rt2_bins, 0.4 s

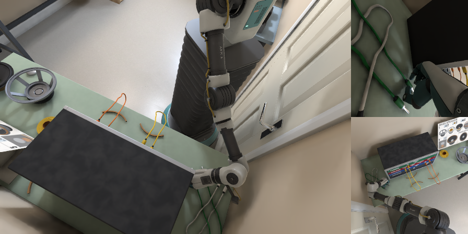R 458 -404 804, -37 4 -93, -9 -100 -1, 9, tips 18 30 106, 18 64 108, 6 43 74, -10 40 66, -22 39 60. Base. Camera 472 -624 1632, -35 31 -88, 47 88 12

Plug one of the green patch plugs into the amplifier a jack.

0 128 128 125 128 128 128 230 128 128 128 128 128 128 128 128 128 128 128 128 128 128 128 128 128 128
